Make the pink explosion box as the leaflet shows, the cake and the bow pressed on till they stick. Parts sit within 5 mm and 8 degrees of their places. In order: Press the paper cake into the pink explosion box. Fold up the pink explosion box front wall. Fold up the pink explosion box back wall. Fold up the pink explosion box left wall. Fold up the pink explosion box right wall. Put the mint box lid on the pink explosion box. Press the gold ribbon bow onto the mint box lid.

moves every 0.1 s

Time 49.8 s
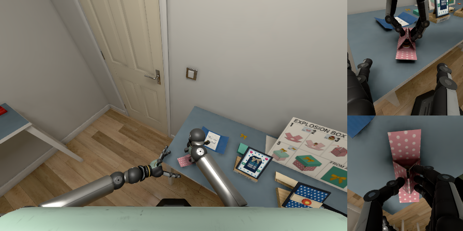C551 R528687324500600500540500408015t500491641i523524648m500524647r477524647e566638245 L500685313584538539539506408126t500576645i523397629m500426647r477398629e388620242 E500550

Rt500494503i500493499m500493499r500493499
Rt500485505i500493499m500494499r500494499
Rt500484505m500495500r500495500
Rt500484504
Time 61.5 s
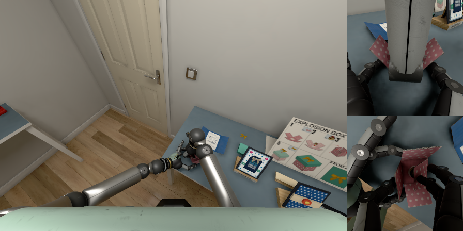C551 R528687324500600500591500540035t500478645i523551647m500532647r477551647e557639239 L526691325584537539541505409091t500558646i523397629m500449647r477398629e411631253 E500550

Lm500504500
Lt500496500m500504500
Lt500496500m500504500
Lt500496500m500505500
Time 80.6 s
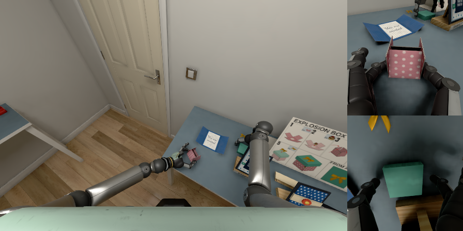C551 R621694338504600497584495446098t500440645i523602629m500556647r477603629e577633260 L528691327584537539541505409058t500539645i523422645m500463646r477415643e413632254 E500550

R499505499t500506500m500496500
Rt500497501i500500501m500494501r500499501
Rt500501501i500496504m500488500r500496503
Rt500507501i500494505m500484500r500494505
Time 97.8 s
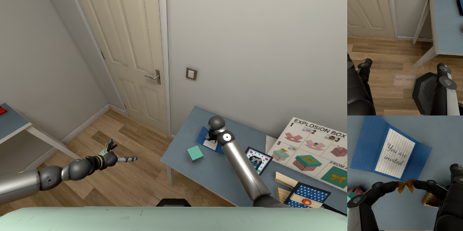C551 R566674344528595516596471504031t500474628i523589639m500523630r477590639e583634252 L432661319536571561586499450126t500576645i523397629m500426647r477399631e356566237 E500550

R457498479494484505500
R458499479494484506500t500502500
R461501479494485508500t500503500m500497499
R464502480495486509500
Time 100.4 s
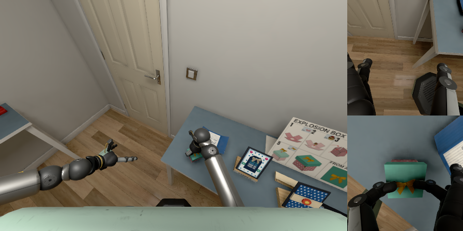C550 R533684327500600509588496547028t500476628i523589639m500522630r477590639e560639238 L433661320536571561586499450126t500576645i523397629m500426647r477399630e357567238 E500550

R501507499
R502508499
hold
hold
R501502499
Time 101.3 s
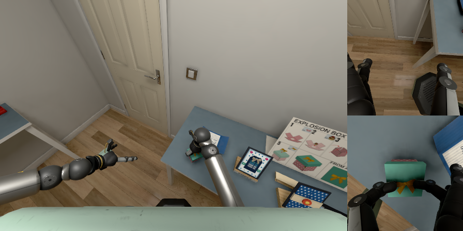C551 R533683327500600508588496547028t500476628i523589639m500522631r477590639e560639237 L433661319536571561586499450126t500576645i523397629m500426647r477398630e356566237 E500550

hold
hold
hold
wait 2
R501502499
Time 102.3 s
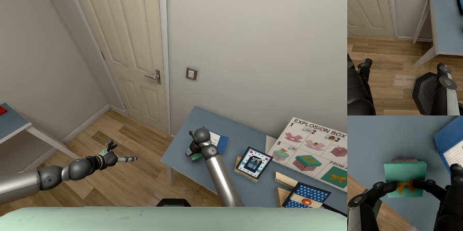C550 R533684327500600508588496547028t500476628i523589639m500522631r477590639e560639237 L433661319536571561586499450126t500576645i523397629m500426647r477398630e357566237 E500550

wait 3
R501499499
R500498499
R500498500
R500499501
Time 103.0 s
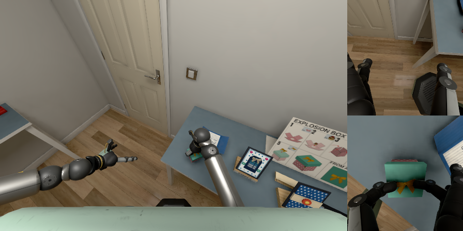C550 R533683327500600508588496547028t500476628i523589639m500522631r477590639e560639238 L433661319536571561586499450126t500576645i523397629m500426647r477398630e357567237 E500550

R500501500
R500504499
R501506499
R501508498
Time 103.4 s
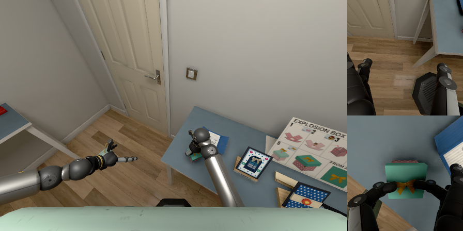C550 R533684328500600509588496547029t500476628i523589639m500523630r477590639e561639238 L433661320536571561586499450126t500576645i523397629m500426647r477398630e357567238 E500550

R502511498
R502512499
hold
hold
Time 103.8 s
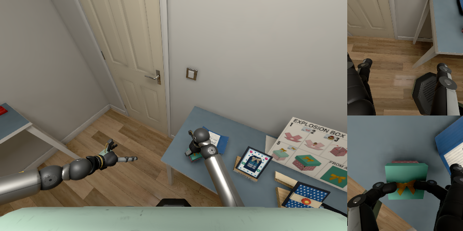C550 R533685329500600509588495547029t500476626i523589639m500523628r477590639e561639239 L433661320536571561586499450126t500576645i523397629m500426647r477398630e357567238 E500550

R502504498
R502498498
R502495498
R501494498
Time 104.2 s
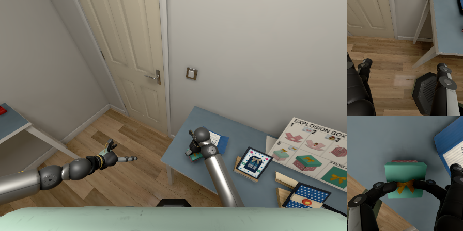C551 R533683327500600508588496547028t500476628i523589639m500522631r477590639e560639238 L433661320536571561586499450126t500576645i523397629m500426647r477398630e357567237 E500550

hold
hold
R501499499
hold
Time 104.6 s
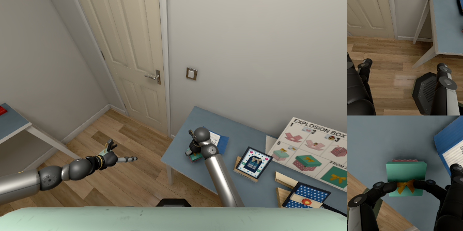C550 R533682327500600508588496547028t500476628i523589639m500522631r477590639e560639238 L433661319536571561586499450126t500576645i523397629m500426647r477398630e357566237 E500550

hold
hold
R501502499
R501505499
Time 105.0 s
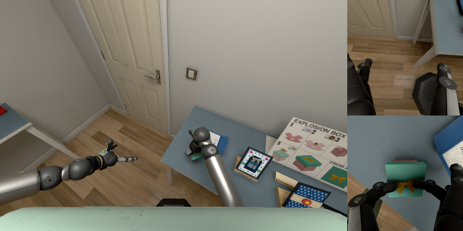C550 R533683327500600508588496547028t500476629i523589639m500522631r477590639e560639238 L433661319536571561586499450126t500576645i523397629m500426647r477398630e357566237 E500550

R501504499
hold
R501500499
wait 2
R501501499
R501503499
R501506499
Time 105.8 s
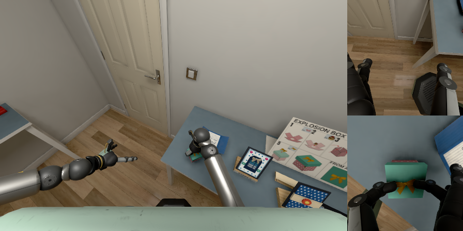C550 R533684327500600508588496547028t500476628i523589639m500522631r477590639e561639238 L433661320536571561586499450126t500576645i523397629m500426647r477398630e357567237 E500550

R501510499
R501513499
R501514499
R502514499
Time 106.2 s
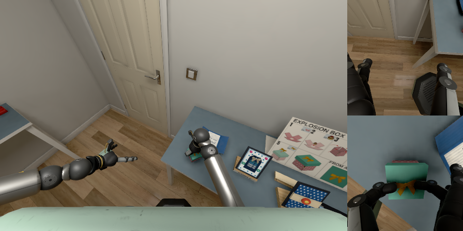C550 R533685329500600509588495547029t500477626i523589639m500524628r477590639e561639239 L433661320536571561586499450126t500576645i523397629m500426647r477398630e357567238 E500550

hold
hold
R502505499
R502497498
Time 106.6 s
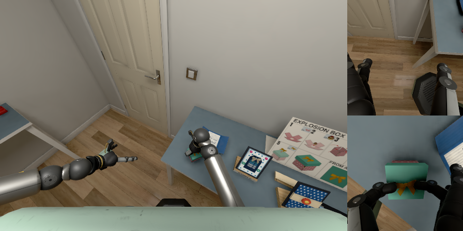C550 R533684328500600509588495547029t500476626i523589639m500523629r477590639e561639239 L433661320536571561586499450126t500576645i523397629m500426647r477398630e357567238 E500550

R502494498
R501494499
R500495498
R500497498
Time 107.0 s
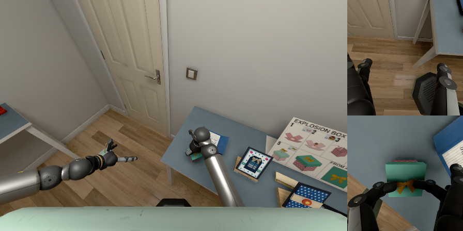C551 R533682327500600508588496547028t500476628i523589639m500522631r477590639e560639238 L432661319536571561586499450126t500576645i523397629m500426647r477398630e356566237 E500550

hold
hold
hold
hold
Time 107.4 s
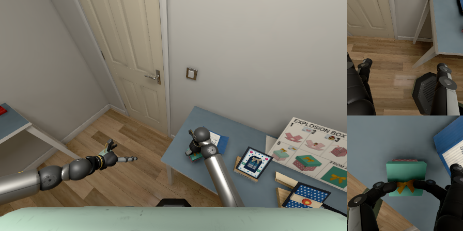C550 R533682327500600508588496547028t500476628i523589639m500522631r477590639e560639238 L433661319536571561586499450126t500576645i523397629m500426647r477398630e357566237 E500550

R501503499
R501505499
R501504499
hold
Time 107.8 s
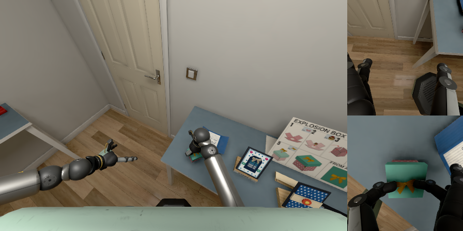C550 R533684327500600508588496547028t500476628i523589639m500522631r477590639e561639238 L433661319536571561586499450126t500576645i523397629m500426647r477398630e357566237 E500550

hold
hold
hold
R501501499
R501503499
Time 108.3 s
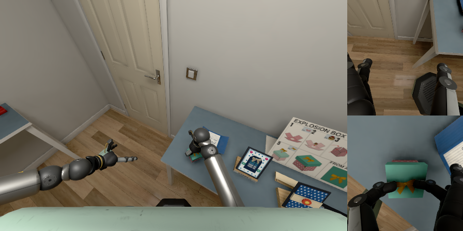C550 R533684327500600508588496547028t500476628i523589639m500522631r477590639e561639238 L433661320536571561586499450126t500576645i523397629m500426647r477398630e357567237 E500550

R501507499
R501510499
R501512499
R502514499
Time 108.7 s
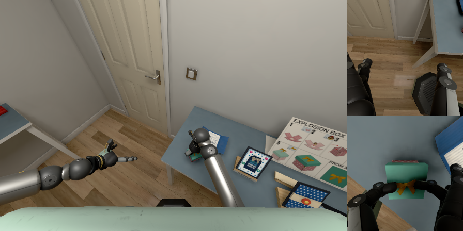C550 R533685328500600509588495547029t500476626i523589639m500524628r477590639e561639239 L433661320536571561586499450126t500576645i523397629m500426647r477398630e357567238 E500550

hold
hold
R502505498
R502497498
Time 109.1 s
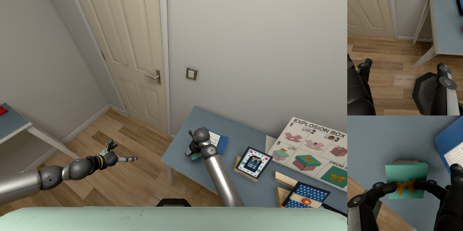C550 R533684328500600509588496547029t500476627i523589639m500523629r477590639e561639238 L433661320536571561586499450126t500576645i523397629m500426647r477398630e357567238 E500550

R502495498e495500499
R501494498e495500500
R500495498m500495498e498499501
Re500499501
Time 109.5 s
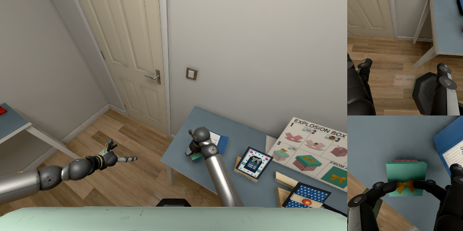C550 R533682327500600508588496547029t500476629i523589639m500522631r477590639e559639238 L433661319536571561586499450126t500576645i523397629m500426647r477398630e357566237 E500550

R501499499
hold
hold
hold
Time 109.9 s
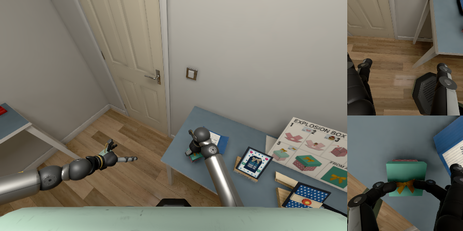C551 R533682327500600508588496547029t500476629i523589639m500522631r477590639e559639238 L433661319536571561586499450126t500576645i523397629m500426647r477398630e357566237 E500550

R501502499
R501505499
R501504499
hold
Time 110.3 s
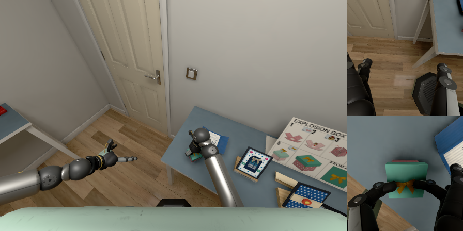C550 R533684327500600508588496547029t500476629i523589639m500522631r477590639e560639238 L433661319536571561586499450126t500576645i523397629m500426647r477398630e357566237 E500550

R501500499
hold
Rt500502499r500507495
R501500499t500499500i500504498m500499499
R501499499t500495501i500510493m500505500r500505496
Rt500492501i500511491m500509500r500507494
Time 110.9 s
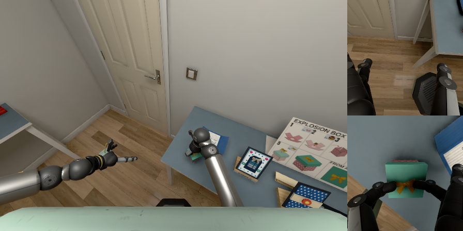C550 R533684327500600508588496547030t500474629i523593637m500522630r477595635e560639238 L433661319536571561586499450126t500576645i523397629m500426647r477398630e357567237 E500550

Rt500491501i500508494m500510500
R501498499t500494500i500506495r500506494
R501497499t500496500m500503500
R501496499t500499500
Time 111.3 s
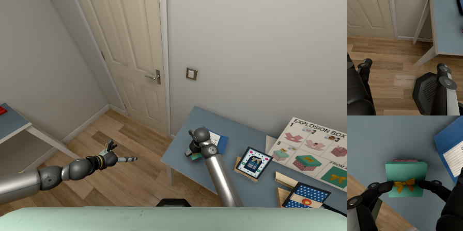C550 R533683327500600508588496547047t500467629i523602629m500532630r477601630e560639238 L433661319536571561586499450126t500576645i523397629m500426647r477398630e357567237 E500550

R501494499
R501493499r500500501
R501494499
R501496499r500500501
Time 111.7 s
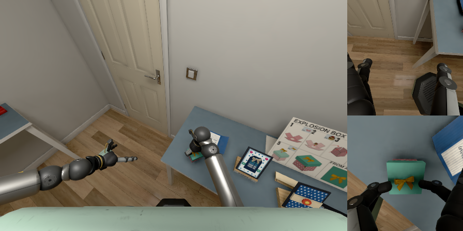C550 R533681327500600508588496547047t500467629i523603629m500532630r477603629e559639238 L433661319536571561586499450126t500576645i523397629m500426647r477398630e357567237 E500550

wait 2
Rr500501499
Rt500501500m500499501
Rt500504500m500495501
R502500498t500508500m500492500
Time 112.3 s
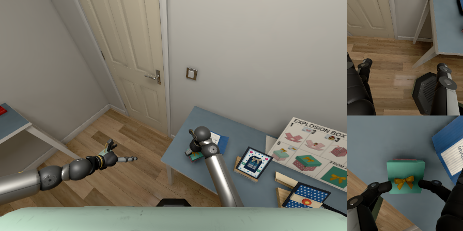C550 R533680327500600508588496547045t500468629i523603629m500530631r477601631e559639238 L433661319536571561586499450126t500576645i523397629m500426647r477398630e357567237 E500550

Rt500510500m500489500
Rt500511500m500489500
R501501499t500501499m500498499
R501503499t500503497i500498502m500493496r500499500
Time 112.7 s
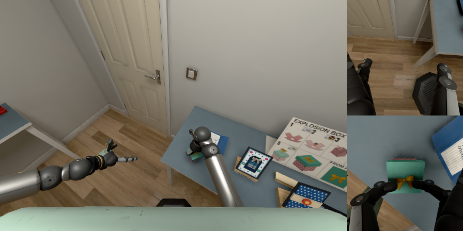C550 R533681327500600508588496547025t500477629i523603629m500520631r477601631e559639238 L433661319536571561586499450126t500576645i523397629m500426647r477398630e357567237 E500550

R501504499t500498500i500499500m500497500r500502498
R501504499t500502500m500496501
R501504499t500504501i500501499
R501504499t500505500r500503497
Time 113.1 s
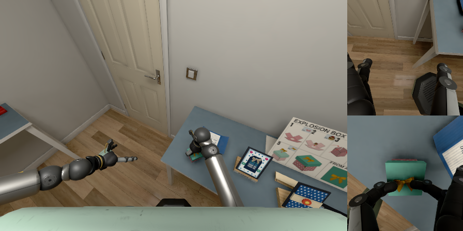C550 R533683327500600508588496547020t500478629i523599632m500516630r477600631e560639237 L433661319536571561586499450126t500576645i523397629m500426647r477398630e357567237 E500550

R501504499t500505500
R502506499t500502499i500502498m500495498r500501499
R502507499t500505497i500498501m500489495r500499501
Rt500506497i500495504m500487494r500496503
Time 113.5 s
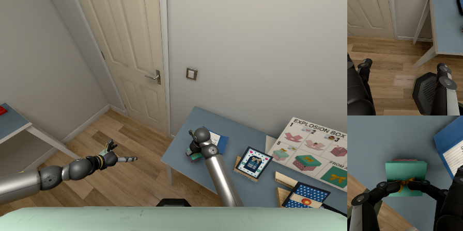C550 R533683327500600509588496547009t500483626i523599633m500510627r477599633e560639238 L433661320536571561586499450126t500576645i523397629m500426647r477398630e357567238 E500550

R502505499t500505499i500494505m500493497r500494505
Rt500502502i500495503m500500501r500493505
Rt500495506i500508493m500512507r500507494
Rt500493507m500512506r500507494
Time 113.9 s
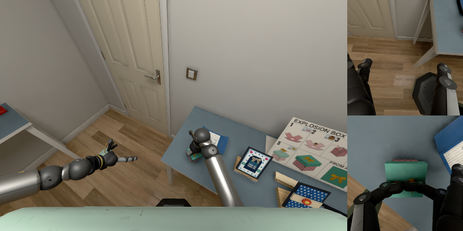C550 R533684327500600509588496547000t500488624i523593637m500506626r477594636e560639237 L433661320536571561586499450126t500576645i523397629m500426647r477398630e357567237 E500550

Rt500492508i500510492m500512506r500508493
Rt500492507m500511506r500504496
Rt500491507m500510506
R501500500500500500500m500510505
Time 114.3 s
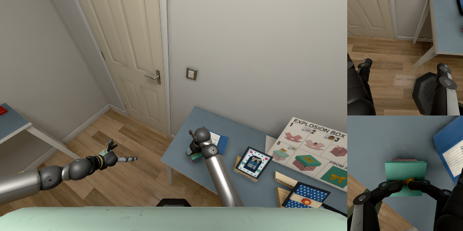C550 R533683328500600509588496547010t500485628i523603629m500514629r477602630e560639238 L433661320536571561586499450126t500576645i523397629m500426647r477398630e357567238 E500550

Rt500491506m500509505
hold
hold
Rm500503502
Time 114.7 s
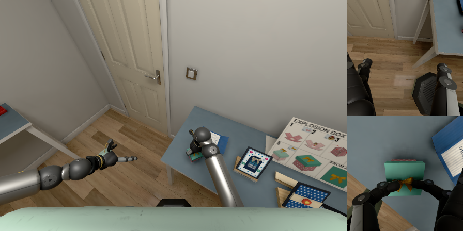C550 R533682328500600509588496547021t500482630i523603629m500521633r477602629e559639238 L433661320536571561586499450126t500576645i523397629m500426647r477398630e357567238 E500550

Rt500495503m500498500
R500504498m500495498
R500506498m500494498
R501508498t500496503
R501510498m500494497
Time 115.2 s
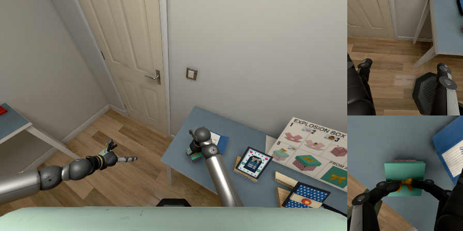C550 R533683328499600509588496547021t500481629i523603629m500520633r477602629e559639238 L432661320536571561586499450126t500576645i523397629m500426647r477398630e357567238 E500550

R501511498t500497503m500493497
R501512498m500492497
R501512498m500491497
R501512498t500498505
Rt500499505m500490496
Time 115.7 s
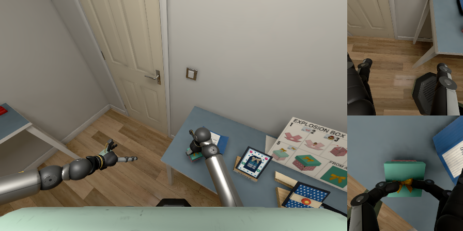C550 R533683329499600509588496547022t500481628i523603629m500520632r477602629e559639238 L433661320536571561586499450126t500576645i523397629m500426647r477398630e357567238 E500550

Rm500489496
R501511498t500500506m500488496
R501507498
R501503498m500487495
R501500498t500501505m500486494
R500498498m500485493
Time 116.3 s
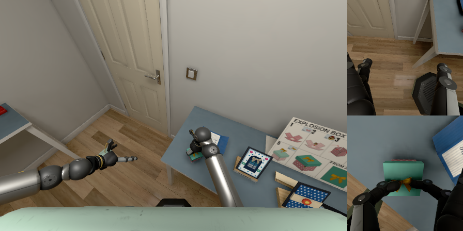C550 R533682328499600509588497547013t500482631i523603629m500513630r477602629e559639238 L433661320536571561586499450126t500576645i523397629m500426647r477398630e357567237 E500550

Rt500500503m500496498
R501500498t500499501m500505502
Rm500508503
Rt500498500m500507503
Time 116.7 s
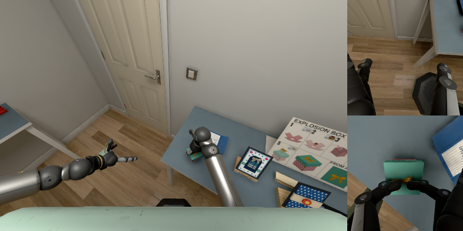C550 R533682327500600509588496547010t500484632i523603629m500512629r477602629e559639238 L433661320536571561586499450126t500576645i523397629m500426647r477398630e357566237 E500550

R501500499t500499499m500503502
R501498499t500495499m500505501
R501496499t500490500m500507500
R499496499500500500500t500489500m500510500
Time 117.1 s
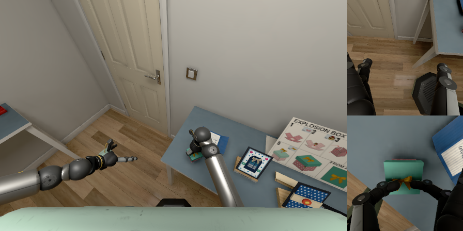C550 R533681327500600509588496547020t500480631i523603629m500518631r477602629e559639237 L433661319536571561586499450126t500576645i523397629m500426647r477398630e357566237 E500550

R497498498499500500500t500489499m500511500
Rt500490499m500511500
hold
Rt500496500m500504500
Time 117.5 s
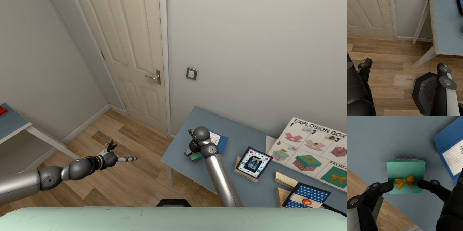C550 R532681327500600508588496547044t500468630i523603629m500530631r477602629e559639238 L433661319536571561586499450126t500576645i523397629m500426647r477398630e357566237 E500550

hold
Rt500499499
hold
R501501499
R501504499
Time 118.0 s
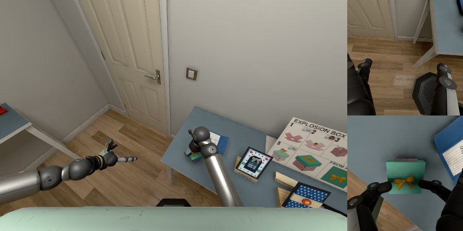C550 R532681327500600508588496547047t500467629i523603629m500531631r477602629e559639238 L433661319536571561586499450126t500576645i523397629m500426647r477398630e357566237 E500550

R502506499
R502506499
R501505499
hold
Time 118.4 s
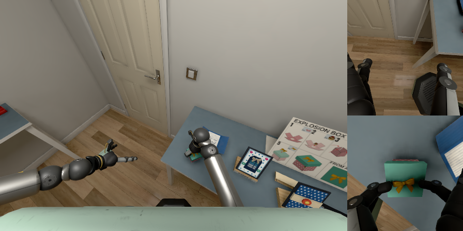C550 R532684327500600508588496547047t500467629i523603629m500531631r477602629e560639238 L433661319536571561586499450126t500576645i523397629m500426647r477398630e357567237 E500550

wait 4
R502500499
hold
hold
Rm500499500
Rt500503500m500496500
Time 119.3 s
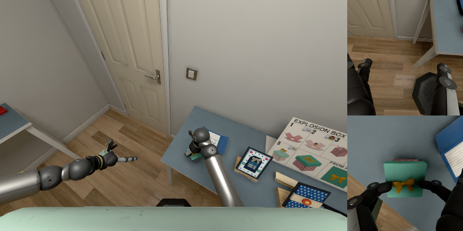C550 R533684327500600508588496547046t500467629i523603629m500531631r477602629e560639238 L433661319536571561586499450126t500576645i523397629m500426647r477398630e357567237 E500550

Rt500504500m500495500
Rm500495500
Rt500506500m500495500
Rt500506500m500495500
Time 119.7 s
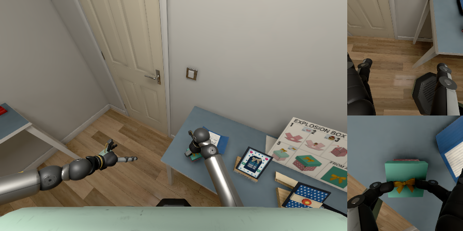C550 R532684327500600508588496547036t500471629i523603629m500525631r477602629e560639238 L433661319536571561586499450126t500576645i523397629m500426647r477398630e357567237 E500550

Rm500495500
Rt500499500m500498499r500500501
Rt500500499i500497503m500496498r500498502
Ri500495505r500495504
R501499499t500503499i500494505m500496499r500494505
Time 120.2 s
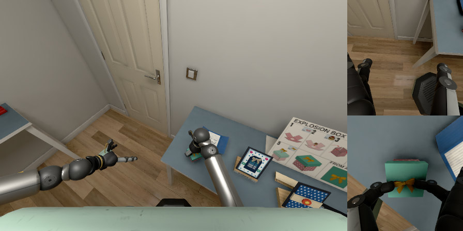C550 R533684327500600508588496547034t500472629i523601631m500524630r477600631e560639238 L433661319536571561586499450126t500576645i523397629m500426647r477398630e357567237 E500550

Ri500495504r500494505
Rr500494504
R501499499r500493505
R501498499i500501499m500496499r500494504
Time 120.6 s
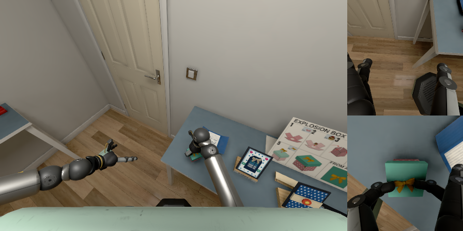C550 R533684327500600508588496547032t500473628i523593637m500523630r477593637e560639238 L433661319536571561586499450126t500576645i523397629m500426647r477398630e357567237 E500550

R501497499
R501496499t500503499
R501496499
hold
